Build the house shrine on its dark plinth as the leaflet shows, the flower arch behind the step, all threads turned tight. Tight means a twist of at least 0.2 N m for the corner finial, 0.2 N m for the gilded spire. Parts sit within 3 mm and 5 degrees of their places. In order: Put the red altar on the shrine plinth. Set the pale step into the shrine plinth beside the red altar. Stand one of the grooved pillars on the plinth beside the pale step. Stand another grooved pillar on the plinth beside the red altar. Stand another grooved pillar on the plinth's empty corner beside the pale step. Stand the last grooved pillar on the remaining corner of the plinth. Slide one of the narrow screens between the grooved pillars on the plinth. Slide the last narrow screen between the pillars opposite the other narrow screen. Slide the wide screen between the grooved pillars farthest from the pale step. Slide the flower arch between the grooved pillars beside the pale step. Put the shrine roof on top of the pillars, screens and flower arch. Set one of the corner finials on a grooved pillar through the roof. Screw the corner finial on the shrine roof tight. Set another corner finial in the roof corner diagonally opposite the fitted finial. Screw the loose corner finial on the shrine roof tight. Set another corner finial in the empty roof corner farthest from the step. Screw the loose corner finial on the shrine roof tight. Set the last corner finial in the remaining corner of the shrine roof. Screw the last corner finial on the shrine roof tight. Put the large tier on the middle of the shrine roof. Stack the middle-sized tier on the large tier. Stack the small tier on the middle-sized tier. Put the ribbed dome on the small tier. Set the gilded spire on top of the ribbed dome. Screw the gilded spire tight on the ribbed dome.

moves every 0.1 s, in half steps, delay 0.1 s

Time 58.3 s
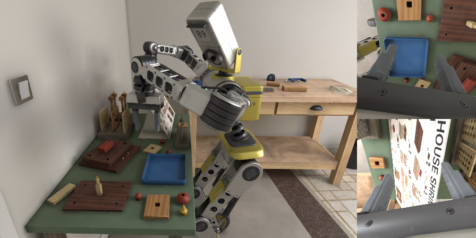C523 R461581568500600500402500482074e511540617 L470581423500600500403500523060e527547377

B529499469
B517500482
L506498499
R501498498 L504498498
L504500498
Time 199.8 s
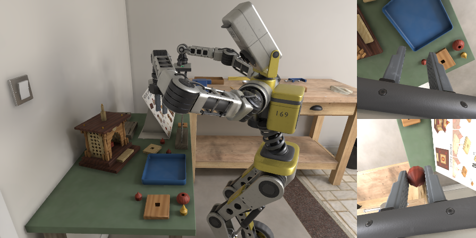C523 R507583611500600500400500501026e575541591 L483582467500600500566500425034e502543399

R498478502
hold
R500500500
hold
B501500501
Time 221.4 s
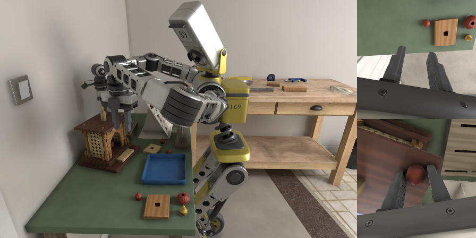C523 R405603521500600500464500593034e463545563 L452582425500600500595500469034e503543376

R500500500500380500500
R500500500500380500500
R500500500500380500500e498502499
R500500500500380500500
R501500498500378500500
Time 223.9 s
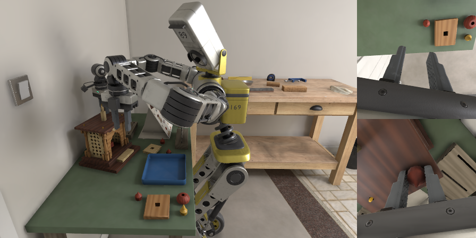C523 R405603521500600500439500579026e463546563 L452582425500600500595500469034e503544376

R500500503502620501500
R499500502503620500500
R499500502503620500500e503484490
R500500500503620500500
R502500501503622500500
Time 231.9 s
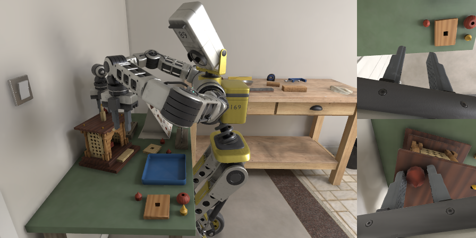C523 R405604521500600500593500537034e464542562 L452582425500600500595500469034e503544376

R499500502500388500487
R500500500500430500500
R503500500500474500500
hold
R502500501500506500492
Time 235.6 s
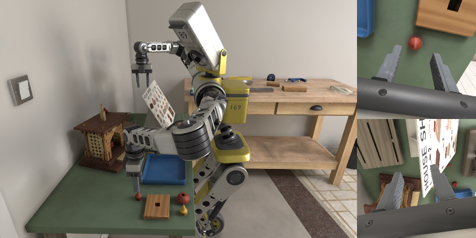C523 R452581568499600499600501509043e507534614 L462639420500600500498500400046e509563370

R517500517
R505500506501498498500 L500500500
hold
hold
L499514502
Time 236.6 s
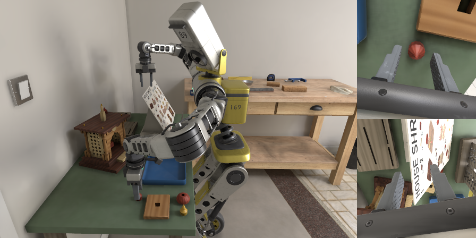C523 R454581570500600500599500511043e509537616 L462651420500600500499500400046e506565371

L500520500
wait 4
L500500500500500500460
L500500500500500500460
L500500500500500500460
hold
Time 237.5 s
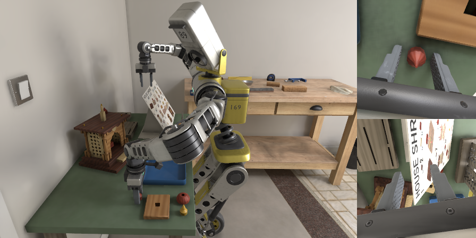C523 R454581570500600500599500511043e509537616 L462654420500600500499500400046e504566372

hold
L500500500500500500460
hold
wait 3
L499482502
L495462506500494500500
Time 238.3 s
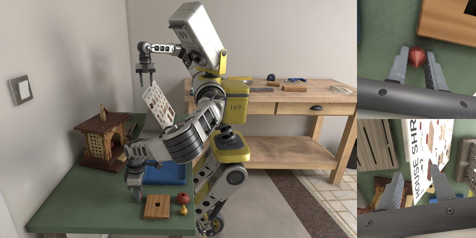C523 R454581570500600500599500511043e509537616 L462653421500600500499500400025e505566372

L481438523500476500500
L464418543500460500500
L452408559498446499500
R500500500 L445408566500436500500
L442408567500432500500
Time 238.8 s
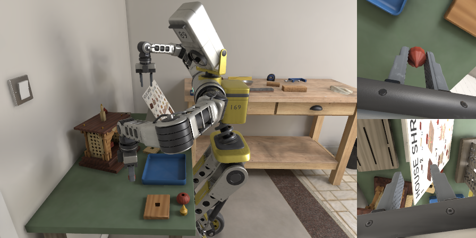C523 R454581570500600500599500511043e509537616 L452632432499600500538500407025e495560377

L444408568501432498500
L443408570500432500500
L443410570500432500500
L443410570500432500500e448446569
L441412571502430501500
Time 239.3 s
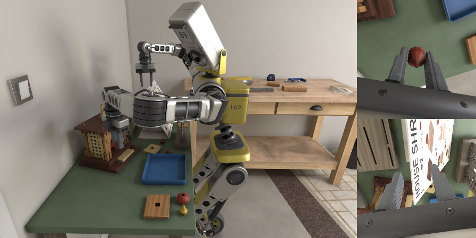C523 R454581570500600500599500511043e509536616 L437607451500600500585499448025e479548393

L437420578502426501500
L432432581500420500500
L432444581499420502500
L439458574499426502500
L458488551502450501500
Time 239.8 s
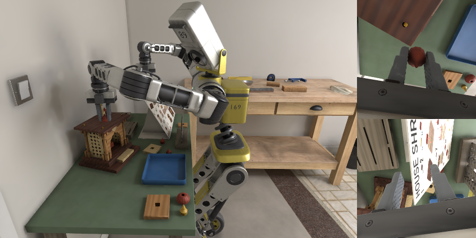C523 R454581570500600500599500511043e509536616 L421590470500600500600500509025e469539413

L477514525502474501500
L491518506
L497508500499496502500
hold
L498500499500500500500
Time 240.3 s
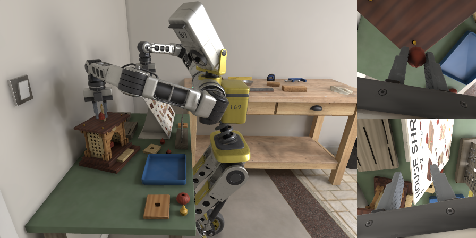C523 R454581570500600500599500511043e509536616 L417592475500600500596500528025e465539422

hold
hold
L500512500
L500526500
L498540499
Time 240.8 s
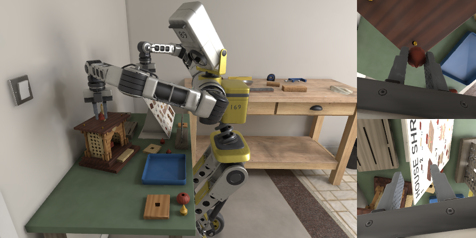C523 R454581570500600500599500511043e509536616 L416593475500600500596500528025e465540422

L497546498
L498540499502500501500
L498528499
L500512500
L500504500
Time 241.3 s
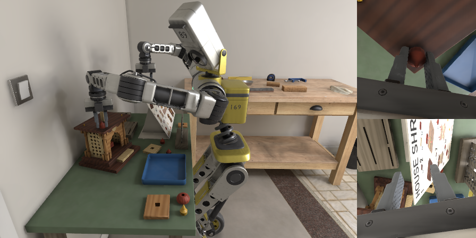C523 R454581570500600500599500511043e509536616 L416602475500600501596500528025e464544421

hold
hold
L500504500500550500504
L500504500500600500500
L500504500500620500500
L500504500500620500500
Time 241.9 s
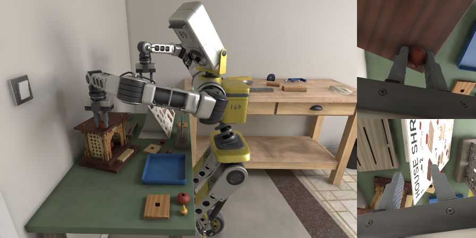C523 R454581570500600500599500511043e509537616 L416602475500600501596500471026e464546421

L500504500500622500500
L500504500500622500500
L501504498500622500500
L501504498500622500500e498506499
L501504498498622499500
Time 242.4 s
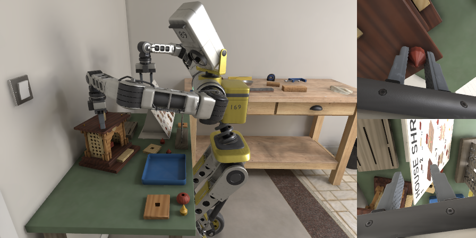C523 R454581570500600500599500511043e509537616 L416603475500600501517501401026e463549420

L500504500498622499500
L500504500498622499500
L498504499500622500500
L500504497500622500500
L500504497500622500500
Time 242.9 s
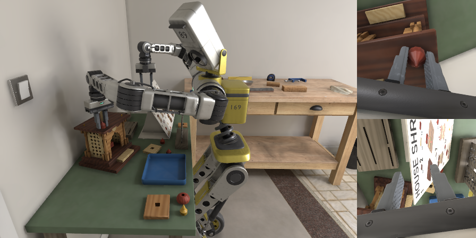C523 R454581570500600500599500511043e509537616 L416603475500600500419500442026e463551420

L500504500498622499500
L500504500498622499500
L498504499500622500500
L498504499500622500500
L498504499498622499500e500502500
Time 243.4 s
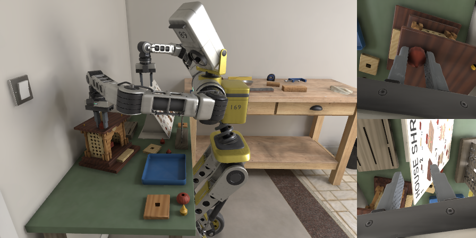C523 R454581570500600500599500511043e509537616 L416603475499600500412499547026e462554420

L500504500498622499500
L500504500500622500500
L500504500500622500500
L500504500498622499500
L500504500498614499500
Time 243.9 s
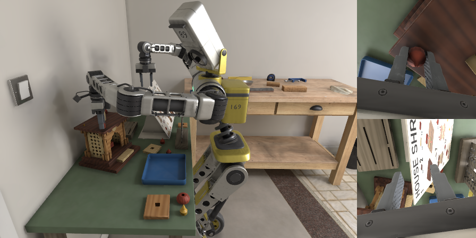C523 R454581570500600500599500511043e509536616 L416603475499600500504500600026e462555419

L498504499498574499500
hold
hold
hold
L501504498500452500510
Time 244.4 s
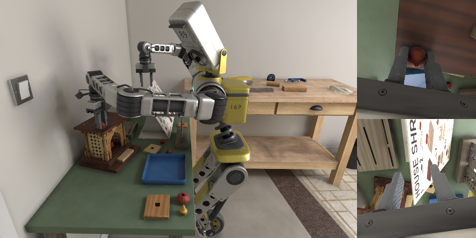C523 R454581570500600500599500511043e509536616 L416603475500600500535500594026e462556420

L501504498500402500508
L500500500498380499500
L500498500497380500500e502484504
L500498500499380502500
L500498500502380501500
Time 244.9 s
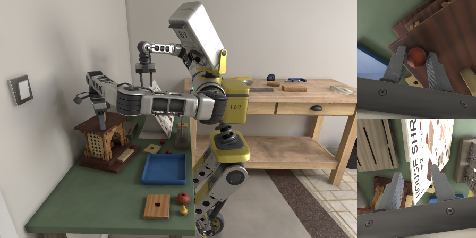C523 R454581570500600500599500511043e509537616 L416603475500600499439500579034e462554420

L500500500500380500500
L500500500500380500500
L500500500500380500500
L500500500500378500500
L500500500500378500500
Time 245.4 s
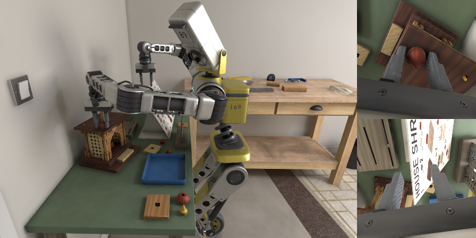C523 R454581570500600500599500511043e509536616 L416603475500600500400500491034e462553420

L500500500500380500500
L500500500499380502500
L500500500499380502500e503486500
L502500501500380500500
L500498500500380500500
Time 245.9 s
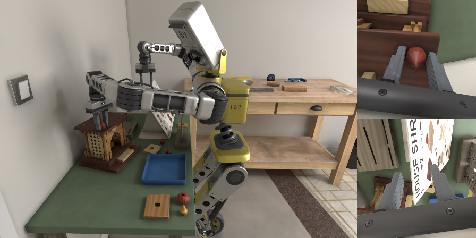C523 R454581570500600500599500511043e509536616 L416603475500600500475500403034e463550420

L500500500500380500500
L500500500500380500500
L500500500499380502500
L500500500499380502500e505480504
L502500501500380500500
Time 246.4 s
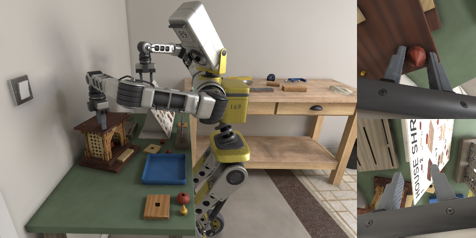C523 R454581570500600500599500511043e509536616 L416603475500600500568500427034e463548420

L500498500500378500500
L500500500500378500500
L500500500500396500487
L500500500500480500500
L500500500500568500500
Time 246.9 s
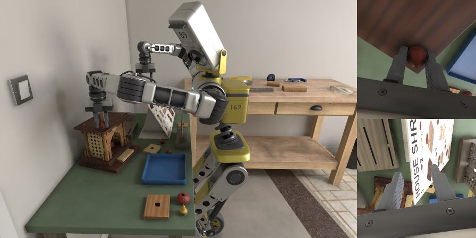C523 R454581570500600500599500511043e509536616 L416603475500600500599500511026e464545421

L500500500500612500500
L500500500500620500500
L500500500500620500493
L500500500500622500500
L500500500500622500500
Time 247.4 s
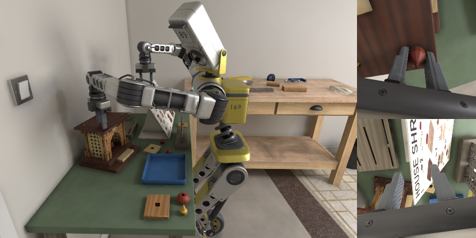C523 R454581570500600500599500511043e509536616 L416603475500600500557500418026e463548420

L500500500500620500500
L500500500500620500500
L500500500500620500500
L500500500500620500500
L501500498500620500500e497504500
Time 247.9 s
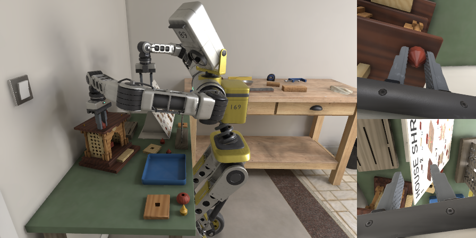C523 R454581570500600500599500511043e509536616 L416603475500600500451500413026e463551420

L501500498498622499500
L500500500498622499500
L498500499500620500500
L500500500500620500500
L500500500500620500500
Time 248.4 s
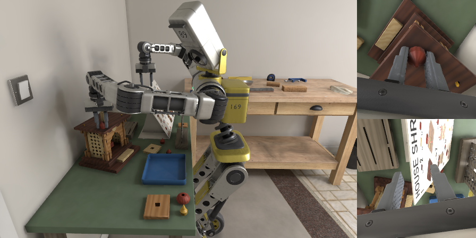C523 R454581570500600500599500511043e509536616 L416603475500600500400500506026e462553420

L500500500500620500500
L500500500500620500500
L500500500500622500500
L500500500500622500500
L500500500498620499500
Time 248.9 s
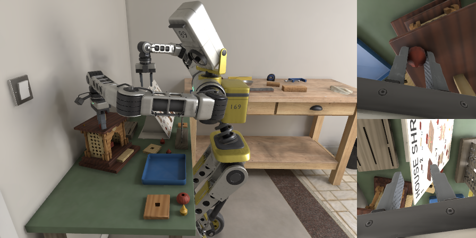C523 R454581570500600500599500511043e509536616 L416603475500600500462500592026e462555419

L500500500498620499500
L501500498498612499500e500500500
L501500498500572500500
hold
hold
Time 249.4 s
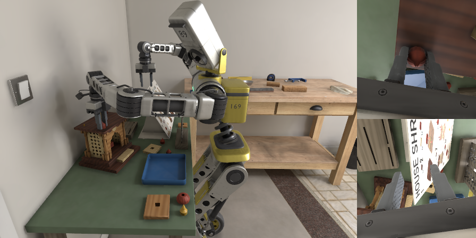C523 R454581570500600500599500511043e509536616 L416603475500600500536500593026e462556419

L498500499498500499500
hold
L500500500
L500500500500492500510
L500500500500450500508
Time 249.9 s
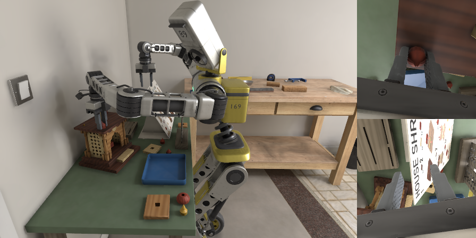C523 R454581570500600500599500511043e509536616 L416603475500600500535500594026e462556420

L500500500500406500500
L500500500497384500500
L500500500497380500500e503486502
L500500500500380500500
L500500500502380501500
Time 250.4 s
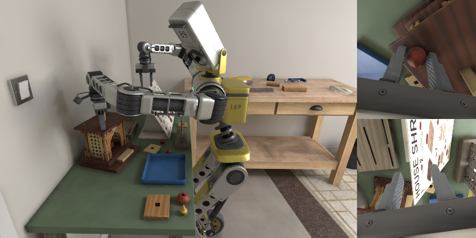C523 R454581570500600500599500511043e509537616 L416603475500600500439500579034e462554420

L498500499500378500500
L500500500500380500500
L502498501500380500500
L500500500500380500500
L500500500500380500500
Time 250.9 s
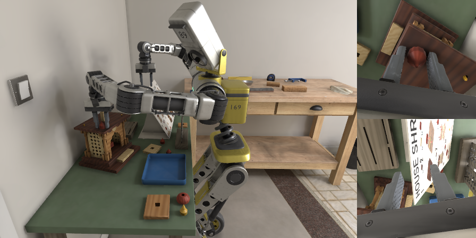C523 R454581570500600500599500511043e509537616 L416603475500600500400500491034e462553420

L500500500499380502500
L500500500499380502500
L500500500500378500500e502488501
L500500500500378500500
L500500500500380500500
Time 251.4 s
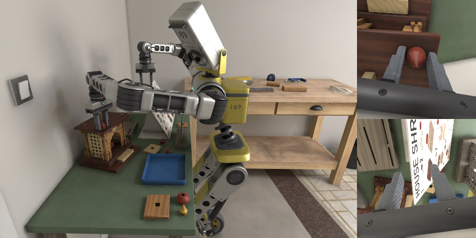C523 R454581570500600500599500511043e509536616 L416603475500600500475500403034e463550420

L500502500500380500500
L500500500500380500500
L500498500500380500500
L500500500500380500500e502484504
L500500500500380500500
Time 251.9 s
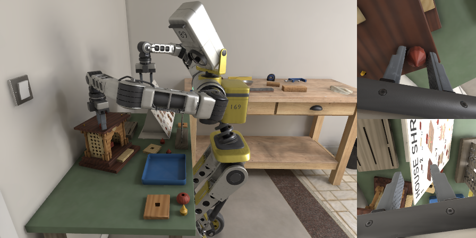C523 R454581570500600500599500511043e509536616 L416603474500600500568500427034e463549420

L500500500500380500500
L500500500500380500500
L500500500500396500487
L502500501498478499500
L500500500498568499500
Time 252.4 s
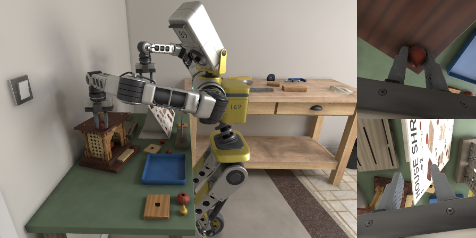C523 R454581570500600500599500511043e509536616 L416603475500600500599500511026e464545421

L500500500500612500500
L500500500500620500492
L500500500500620500500
L500500500500620500500
L500500500501620498500
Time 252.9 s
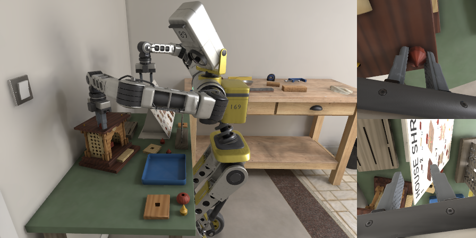C523 R454581570500600500599500511043e509536616 L416603475500600500557500418026e463549420

L500500500500622500500
L501500498500622500500e501500498
L501500498500620500500
L500500500498620499500
L500500500498620499500
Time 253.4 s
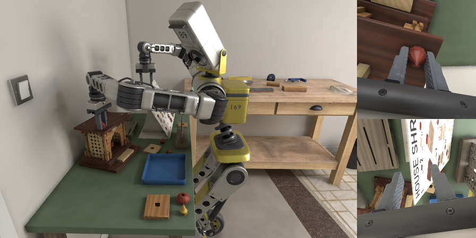C523 R454581570500600500599500511043e509537616 L416603475500600500451500413026e463551420

L500500500500620500500
L501500498500620500500
L501500498500620500500
L500500497500622500500
L498500499500622500500
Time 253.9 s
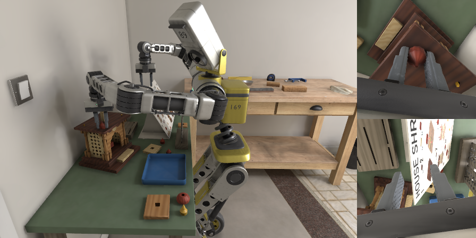C523 R454581570500600500599500511043e509537616 L416603475500600500400500506026e462553420

L498500499500620500500
L500500500500620500500
L500500500500620500500
L500500500500620500500
L500500500500620500500
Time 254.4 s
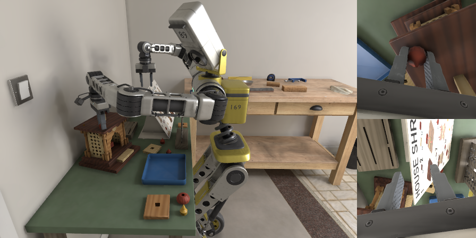C523 R454581570500600500599500511043e509537616 L416603475500600500461500592026e462555419

L500500500500622500500
L500500500500614500500e499498502
L500500500500572500500
hold
hold
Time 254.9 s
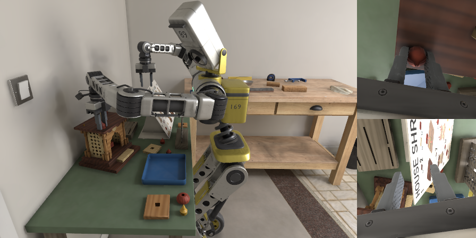C523 R454581570500600500599500511043e509536616 L416603475500600501536499593026e462556419

hold
L500500500498450499510
L500500500497402500508
L500500500499382502500
L500500500500380500500
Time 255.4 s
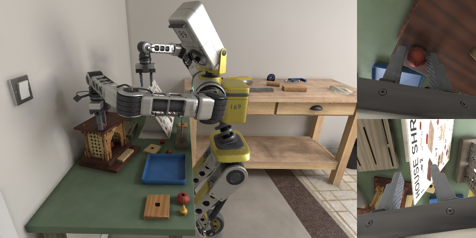C523 R454581570500600500599500511043e509536616 L416603475500600500480500598034e462555420

L500500500500378500500
L500500500500380500500
L500500500500380500500e503488500
L500500500500380500500
L500500500499380502500
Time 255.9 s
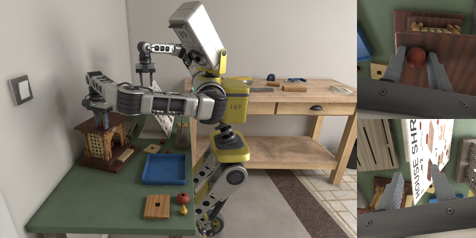C523 R454581570500600500599500511043e509536616 L416603475500600500406500535034e462554420

L500498500500380500500
L500500500500378500500
L500500500500378500500
L500500500499380502500
L500500500499380502500
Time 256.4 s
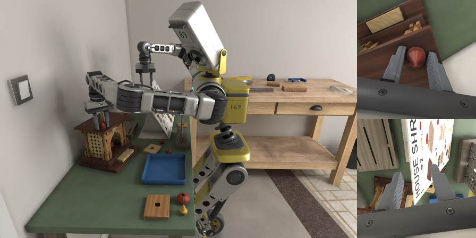C523 R454581570500600500599500511043e509536616 L416603475500600500436500423034e462552420

L500500500500380500500e503488500
L500500500500380500500
L500500500500380500500
L500500500500380500500
L500500500499380502500
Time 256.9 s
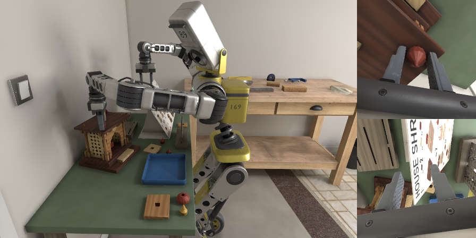C523 R454581570500600500599500511043e509536616 L416603475500600500540500408034e463549420

L500500500499380502500
L500500500500380500500e502486504
L500500500500378500500
L500500500500378500500
L502500501500396500487
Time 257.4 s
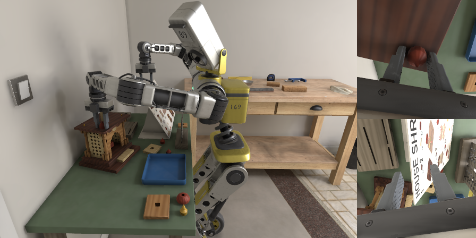C523 R454581570500600500599500511043e509536616 L416603474500600500599500485034e463547420

L500500500500480500500
L500500500500568500500
L500500500500612500500
L500500500500620500492
L500500500500620500500
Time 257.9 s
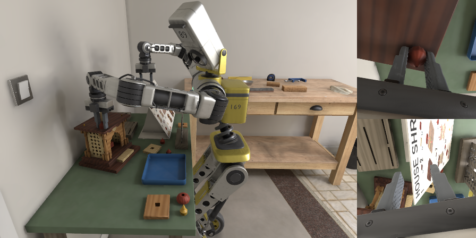C523 R454581570500600500599500511043e509536616 L416603475499600500587501450026e463548420

L500500500498620499500
L500500500498622499500
L500500500500622500500e499502502
L501500498500620500500
L501500498498620499500
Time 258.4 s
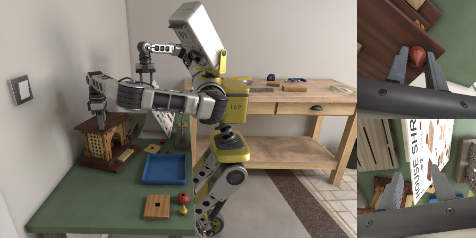C523 R454581570500600500599500511043e509537616 L416603475499600501493501400026e463550420

L501500498498620499500
L501500498498620499500
L501500498500620500500
L498500499500622500500
L498500499500622500500
